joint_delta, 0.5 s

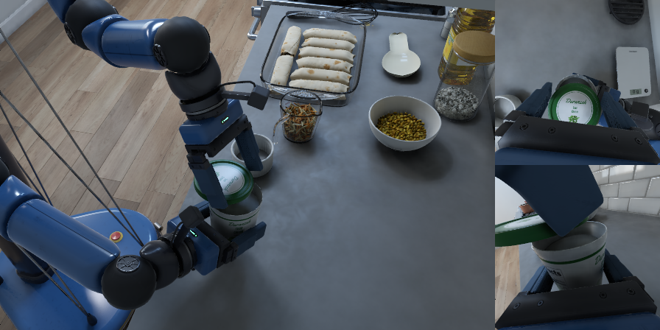R joints 17 23 68 74 -78 94, 659 -175 87, 48 84 -26, 87 -50 0, 82. L joints -34 48 66 0 -88 -162, 658 -176 181, 36 -24 -90, -30 -94 13, 93. Torso joints 745. Camera 808 -623 724, -19 65 -73, 97 25 -3

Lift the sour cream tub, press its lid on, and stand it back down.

R500498504500499502494 L504537407497561495495
